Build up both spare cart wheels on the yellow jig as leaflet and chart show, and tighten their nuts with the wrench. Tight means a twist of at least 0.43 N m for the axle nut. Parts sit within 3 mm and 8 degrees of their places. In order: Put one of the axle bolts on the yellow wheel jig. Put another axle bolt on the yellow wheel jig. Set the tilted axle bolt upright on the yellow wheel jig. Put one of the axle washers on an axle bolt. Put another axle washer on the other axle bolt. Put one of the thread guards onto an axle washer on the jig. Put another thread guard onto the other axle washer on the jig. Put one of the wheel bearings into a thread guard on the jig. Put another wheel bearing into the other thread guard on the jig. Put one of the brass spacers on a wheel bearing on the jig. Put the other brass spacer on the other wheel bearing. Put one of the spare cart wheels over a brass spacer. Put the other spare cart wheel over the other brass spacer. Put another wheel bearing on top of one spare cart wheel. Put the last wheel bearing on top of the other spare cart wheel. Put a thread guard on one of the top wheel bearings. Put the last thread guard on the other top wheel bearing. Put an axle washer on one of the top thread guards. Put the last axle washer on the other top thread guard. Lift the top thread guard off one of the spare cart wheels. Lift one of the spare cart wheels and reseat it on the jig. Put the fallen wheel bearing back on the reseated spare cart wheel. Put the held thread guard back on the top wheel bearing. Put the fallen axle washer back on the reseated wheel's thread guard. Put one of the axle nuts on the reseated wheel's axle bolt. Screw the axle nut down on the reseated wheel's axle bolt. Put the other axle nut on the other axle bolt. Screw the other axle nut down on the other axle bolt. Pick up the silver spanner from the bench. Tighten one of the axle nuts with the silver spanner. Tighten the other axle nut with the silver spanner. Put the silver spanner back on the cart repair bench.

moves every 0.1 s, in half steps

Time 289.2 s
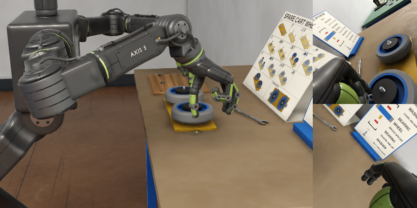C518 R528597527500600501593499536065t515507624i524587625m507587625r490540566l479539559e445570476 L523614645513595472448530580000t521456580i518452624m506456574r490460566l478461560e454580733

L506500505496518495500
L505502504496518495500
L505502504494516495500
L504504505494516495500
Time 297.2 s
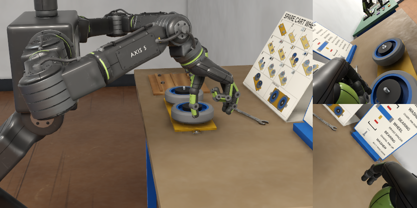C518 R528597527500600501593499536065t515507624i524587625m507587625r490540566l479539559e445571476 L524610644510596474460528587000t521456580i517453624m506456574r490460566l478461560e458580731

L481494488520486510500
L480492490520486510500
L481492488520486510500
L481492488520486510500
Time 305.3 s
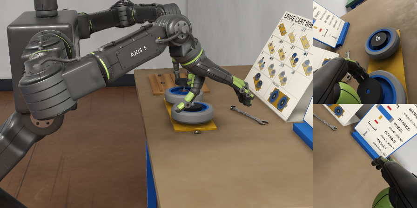C518 R527597528500600501593499536096t515465607i521629607m504630608r488629606l470624585e446570476 L518611642500600500443500582052t515487625i524420625m506420625r490457556l478458551e465570727

R493502580501492498500t500504503i500498501m500499500r500498502 L554498541
R491504598500492500500t500513508i500493504m500496502 L562500547
R491500608500490497500t500497499i500500501m500499502 L568494549
R490502610502490497500t500504503i500498502m500499501 L568496549
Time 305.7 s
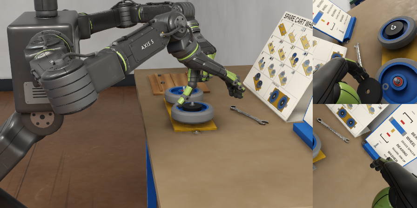C518 R526598548501600501591498542096t515474614i521624611m504626611r488627608l470622587e457569479 L532610651500600499443500582052t515486625i524420625m506420625r490457556l478458551e467571726

R488502609502490497500t500494496i500502500m500500501e570482533 L568496549
R489502607501490498500t500505503i500497502m500498501 L568496546
R489502607501490498500t500495497i500501500m500500501 L565500547
R488504609501490498500 L563506545
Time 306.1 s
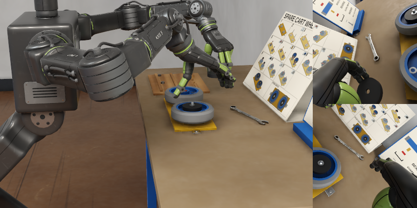C518 R524599572502600502587497548096t515473614i521623612m504625612r488627608l470622587e473565488 L547610661499600499443500582052t515486625i524420625m506420625r490457556l478458551e472572722

R488504609501490498500 L554520538e526506479
R489502607504490498500 L537536528
R489502607504490498500e568484579 L521544516
R488502609502488497500e565486587 L506546505
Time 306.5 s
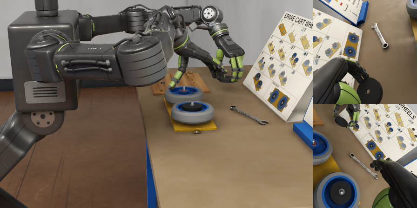C518 R522601596503600504583496555096t515468611i521625611m504626612r488627608l470622587e490562504 L557618668499600499443500582052t515486625i524420625m506420625r490457556l478458551e476575718

R489502607501490498500e558486589 L499532502
R489504604501490498500 L497514500
R488504606502490497500
R489504604502490497500
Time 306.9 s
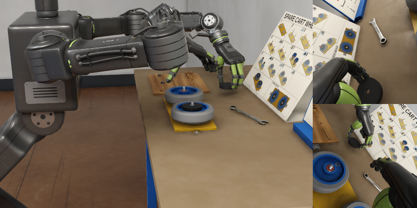C518 R520602619504600504579494561096t515468611i521625611m504626612r488627608l470622587e502560525 L557623668500600499443500582052t515486625i524420625m506420625r490457556l478458551e476578718

R489508604501490498500
R490518600501490498500e523508592
R491532578504492498500e514514571
R494546541
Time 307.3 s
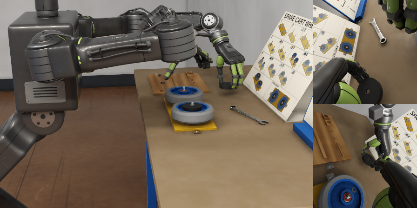C518 R518606641504600505574493567096t515468611i521625611m504626612r488627608l470622587e507561545 L557622668500600499443501582052t515486625i524420625m506420625r490457556l478458551e476577718

R498542513501498498500
R499518502
R498502499
hold
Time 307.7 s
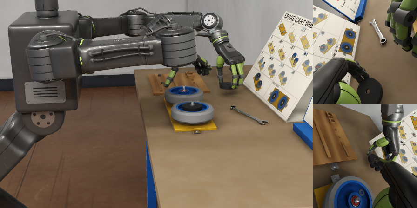C518 R518612643505600505574493567096t515468611i521625611m504626612r488627608l470622587e508565547 L557622668500600499443500582052t515486625i524420625m506420625r490457556l478458551e476577718

hold
hold
hold
R499498494 L499498494
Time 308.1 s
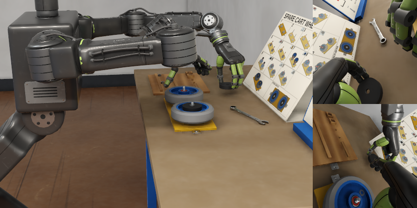C518 R518612643505600505574493567096t515468611i521625611m504626612r488627608l470622587e508565547 L557622668500600499443500582052t515486625i524420625m506420625r490457556l478458551e476578718

R498496493
hold
L497496498
R498498499
R498502499
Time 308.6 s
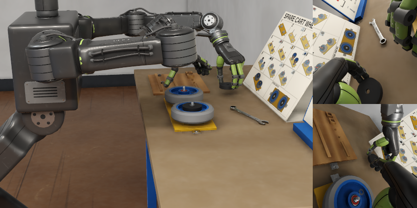C518 R518612643505600505574493567096t515468611i521625611m504626612r488627608l470622587e508565546 L557622668500600499443500582052t515486625i524420625m506420625r490457556l478458551e476578718

R498516499
R501530498
R500536497
R498536499
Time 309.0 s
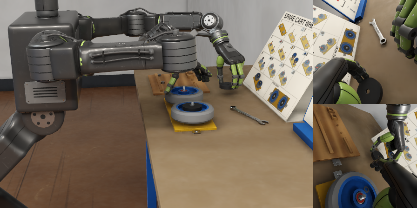C518 R518619643505600505574493567096t515468611i521625611m504626612r488627608l470622587e508569546 L557622668500600499443500582052t515486625i524420625m506420625r490457556l478458551e476578718

R497530498
R497520498
R498510499
hold
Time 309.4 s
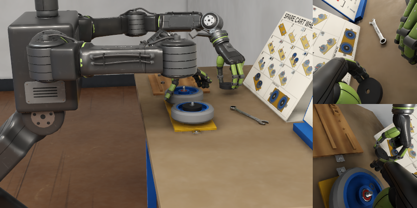C518 R518623643505600505574493567096t515468611i521625611m504626612r488627608l470622587e508572547 L557622668500600499443500582052t515486625i524420625m506420625r490457556l478458551e476577718

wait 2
Ri500494504m500495504r500495504l501498503
hold
Ri500495504m500495504r500495504l501497503
Ri500496503m500495504r500495504l501496504
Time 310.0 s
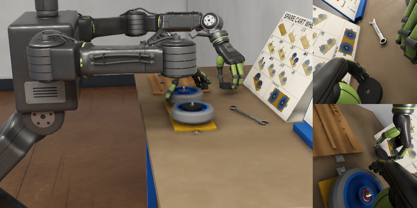C518 R518623643505600505574493567096t515467610i521620615m504621616r488622612l471619590e508572547 L557622668500600499443500582052t515486625i524420625m506420625r490457556l478458551e476578718

Ri500496503m500495503r500495504
Ri500495503m500494503r500495504l500497503
Ri500495503m500495503r500494504l500496504
Ri500496503m500496503r500493504l500496504
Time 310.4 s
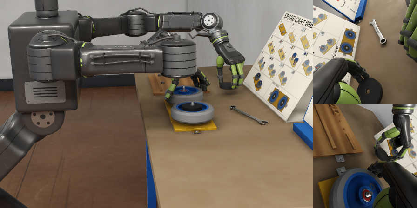C518 R518623643505600505574493567096t515467610i521614619m504615620r488615617l472615594e508572547 L557622668500600499443500582052t515486625i524420625m506420625r490457556l478458551e476578718

Ri500496503m500496503r500493503l500495504
Rm500495503r500494503l500495504
Ri501500500m500495503r499495502l500491506
Rm500494502r499496501
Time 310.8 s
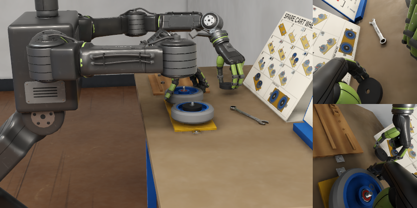C518 R518623643505600506574493567096t515467610i521613621m504610624r488607621l472607601e508572547 L557622668500600499443500582052t515486625i524420625m506420625r490457556l478458551e476578718

Rt500507505i500492503m500498500l500496502
Rt500515509i500487505m500496500
Rt500522511i499484505m500493501
Ri499484505m500492501
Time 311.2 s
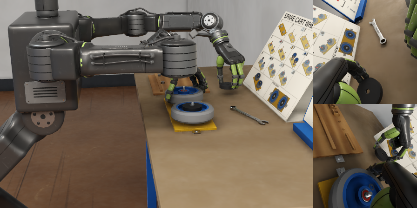C518 R518623643505600506574493567096t516475617i521611622m504610624r487605621l472603603e508572547 L557622668500600499443500582052t515486625i524420625m506420625r490457556l478458551e476577718

Rt499520506i499477507m500486503r501494501l500497502
Rt498517505m501485503
R498502499t497516504i500474508m501484503
Rt495515504i500475507
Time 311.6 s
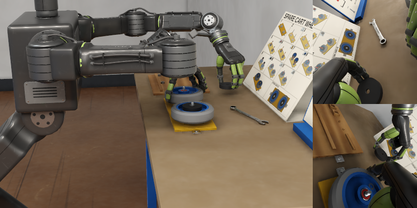C518 R518622643505600506574493567096t518477618i521613621m503610625r487605621l472600605e508572547 L557622668500600499443500582052t515486625i524420625m506420625r490457556l478458551e476578718

Ri499477507r501493502
Rt494515504i499477507
R498502496500500500500
R498502496502500501500t494514504m502485502r501495501
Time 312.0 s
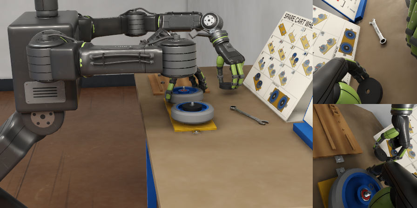C518 R518622643505600506574492567096t517477618i521612621m503610625r487605622l472600605e508572546 L557622668500600499443500582052t515486625i524420625m506420625r490457556l478458551e476578718

hold
R498500496502500501500t494513503i499477507
R498500496502500501500
R498500496502500501500t494513503i499476507
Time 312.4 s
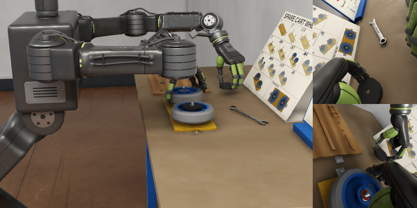C518 R518622643504600508574492567096t515476617i522611622m504609625r487605622l472600605e508572545 L557622668500600499443500582052t515486625i524420625m506420625r490457556l478458551e476578718

R498498496i498475507r501494501
R498496496502500501500
hold
R498492496
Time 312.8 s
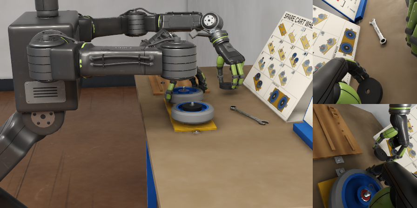C518 R518622642503600509574492567096t515476617i522611622m504609625r487604622l472600605e508573545 L557622668500600499443500582052t515486625i524420625m506420625r490457556l478458551e476577718

R498488496t496512503
R497484498501500498500
R497482498
R500484497
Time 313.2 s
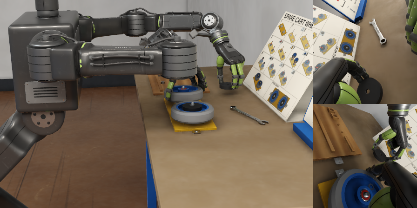C518 R518620642503600509574491567096t515477617i522611622m504609625r487604622l472600605e508572544 L557622668500600499443500582052t515486625i524420625m506420625r490457556l478458551e476577718

Rt497511503r501493502
R500492497 L498498499
Re500494500
hold
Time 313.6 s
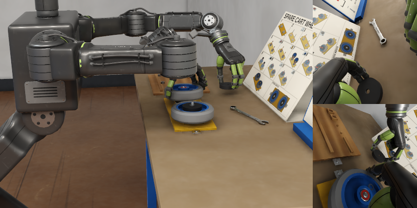C518 R518619642503600509574491567096t516477617i522611622m504609625r488604622l472600605e508571544 L557622668500600499443500582052t515486625i524420625m506420625r490457556l478458551e476577718

Ri498474506m501485501r501495501
hold
hold
hold
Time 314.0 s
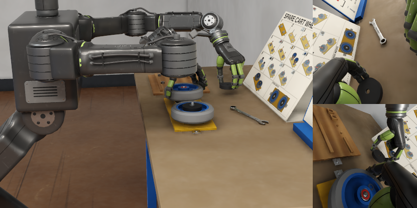C518 R518619642503600509574491567096t516477617i522611622m504609625r488604622l472600605e508571544 L557622668500600499443500582052t515486625i524420625m506420625r490457556l478458551e476577718

hold
R498496499502500501500
hold
R498494499504500501500
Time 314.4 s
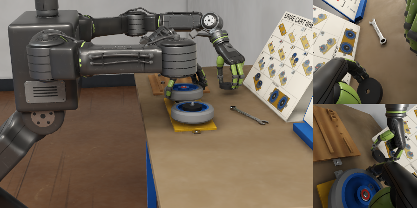C518 R518619642503599510574492567096t516477617i522611622m504609625r488604622l472600605e508571544 L557622668500600499443500582052t515486625i524420625m506420625r490457556l478458551e476577718

hold
R498494499503500500500
R498494499503500500500
R500494497504500501500
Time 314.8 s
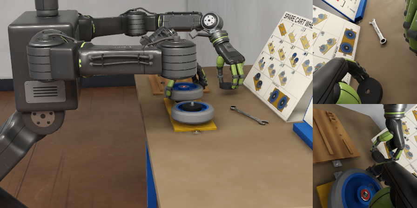C518 R518619643502599512574490567096t516477617i522610622m504609625r488604622l472600605e508572543 L557622668500600499443500582052t515486625i524420625m506420625r490457556l478458551e476577718

hold
R498494499502500501500t496512504i498473507r501494501
R498490499502500501500
R498484499503500500500
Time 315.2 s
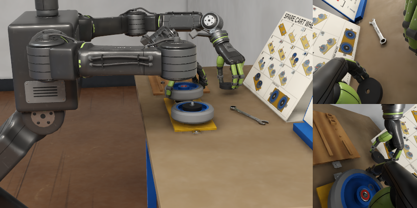C518 R518618643501599514574490567096t516475617i522610623m504608625r488603622l472600605e508572542 L557622668500600499443500582052t515486625i524420625m506420625r490457556l478458551e476577718

R497478498
R498468496i497475506m502487501
R500460497
R498456499e498470499
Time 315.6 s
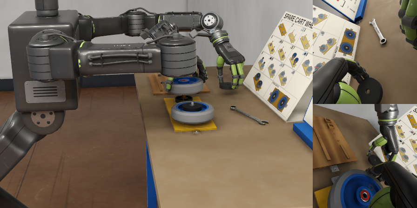C518 R518612643502599515574489566096t516475617i522609623m504608625r488603622l472600605e507569542 L557622668500600499443500582052t515486625i524420625m506420625r490457556l478458551e476577718

R498458499
R498472499
hold
hold
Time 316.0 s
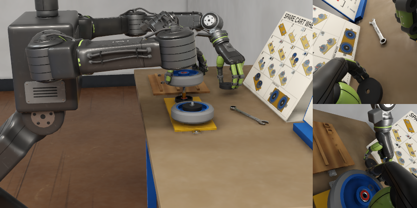C518 R518607643502599515574489567096t516475617i522609623m504608625r488603622l472600605e507565542 L557622668500600499443501582052t515486625i524420625m506420625r490457556l478458551e476577718

R514496471502500501500
R531494443505500504500
R539492422505502506500
R541492413506504509500
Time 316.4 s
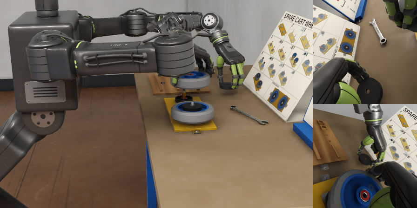C518 R524606633499599517574489566096t516475617i522609623m504608625r488603622l472600605e505567531 L557622668500600499443500582052t515486625i524420625m506420625r490457556l478458551e476577718

R540494410504508511500e470506417
R540496410503510512500e468506426
R540494410505510514500e466508432
R541494409505510514500e464508435
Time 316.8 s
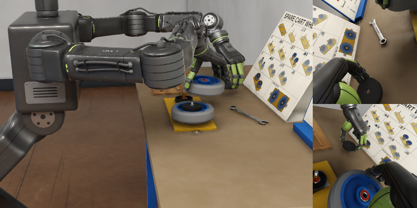C518 R533606614491597521579494561096t516475617i522609623m504608625r488603622l472600605e498569514 L557622668500600499443501582052t515486625i524420625m506420625r490457556l478458551e476577718

R541498406503510512500e463508442
R540496407503510512500
R539494409505512516500
R539494412508514519500
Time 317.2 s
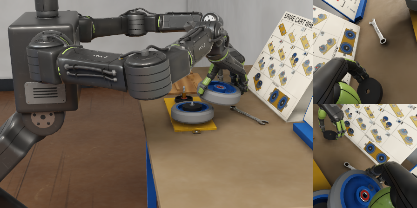C518 R542605593483595526584501554096t516475617i522609623m504608625r488603622l472600605e490571503 L557622667500600499443500582052t515486625i524420625m506420625r490457556l478458551e476578718

R536498422512518521500
R530496437512520524500
R525498451514522525500
R520496460516522525500
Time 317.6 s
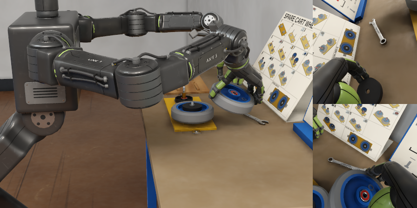C518 R549605579471588539590512542096t516475617i522609623m504608625r488603622l472600605e486574498 L557622667500600499443500582052t515486625i524420625m506420625r490457556l478458551e476578718

R519498462515522524500
R517498460514522525500e496498495
R514498465516520525500t498514504
R510498470519518524500
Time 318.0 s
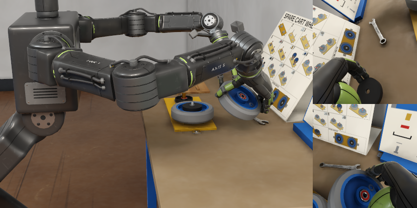C518 R553605572463575554592525529096t516475617i522609623m504608625r488603622l472600605e485575497 L557622667500600499443500582052t515486625i524420625m506420625r490457556l478458551e476578718

R504500475522516524500
R501502478523516522500
R499502482523516522500
R499500482523516522500
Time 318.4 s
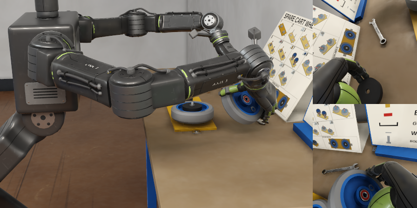C518 R554605567458557570590537524096t516475617i522609623m504608625r487603622l472600605e483578495 L557622667500600499443500582052t515486625i524420625m506420625r490457556l478458551e476578718

R499502484526516522500
R498502489526514522500
R499504492526514519500
R496502495527516518500
